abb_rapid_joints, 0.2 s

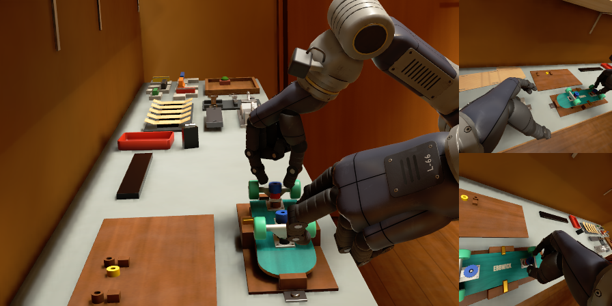R joints 26 30 -54 105 -7 -101 55, 496 -163 66, 0 1 -100, 88 -48 0, 13, tips 15 27 124, 16 67 125, 6 44 74, -10 40 66, -21 39 60. L joints -96 4 122 126 43 -90 11, 406 152 121, 10 -70 -70, -99 -14 0, 91, tips 15 6 124, 24 -100 125, 6 -101 125, -10 -40 66, -21 -39 59. Torso joints 559. Base. Camera 459 704 331, 11 -96 -26, -99 -11 -3
T_ROB_R: MoveAbsJ [26.2,29.7,-53.5,105.0,-6.5,-101.4,54.6], vmax, fine, tool0;
T_ROB_R: g_MoveTo 13.4;
T_ROB_R: Set_thumb [14.6,26.8,124.0];
T_ROB_R: Set_index [15.6,66.8,125.3];
T_ROB_R: Set_middle [6.5,43.6,73.6];
T_ROB_R: Set_ring [-9.8,40.1,65.9];
T_ROB_R: Set_little [-21.2,38.8,59.6];
T_ROB_L: MoveAbsJ [-96.4,4.3,121.6,125.7,43.2,-89.8,11.1], vmax, fine, tool0;
T_ROB_L: g_MoveTo 91.2;
T_ROB_L: Set_thumb [15.2,6.2,124.0];
T_ROB_L: Set_index [24.1,-99.5,125.3];
T_ROB_L: Set_middle [5.9,-100.5,125.3];
T_ROB_L: Set_ring [-9.9,-40.3,66.1];
T_ROB_L: Set_little [-21.1,-39.3,59.4];
Set_torso [558.7];
Set_base [0.0,0.0,0.0];

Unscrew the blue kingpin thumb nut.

T_ROB_R: MoveAbsJ [16.5,33.3,-49.7,98.5,-12.5,-112.1,72.3], vmax, fine, tool0;
T_ROB_R: Set_thumb [15.2,26.7,124.1];
T_ROB_R: Set_index [15.5,66.5,125.2];
T_ROB_R: Set_middle [6.4,43.7,74.0];
T_ROB_R: Set_ring [-9.9,39.9,65.9];
T_ROB_R: Set_little [-21.5,39.7,59.1];
T_ROB_L: MoveAbsJ [-96.4,4.4,121.7,125.8,43.1,-89.9,11.0], vmax, fine, tool0;
T_ROB_L: g_MoveTo 91.4;
T_ROB_L: Set_thumb [15.0,7.3,124.0];
T_ROB_L: Set_middle [5.9,-100.3,125.3];
T_ROB_L: Set_ring [-9.9,-40.3,66.5];
T_ROB_L: Set_little [-21.2,-39.0,59.8];
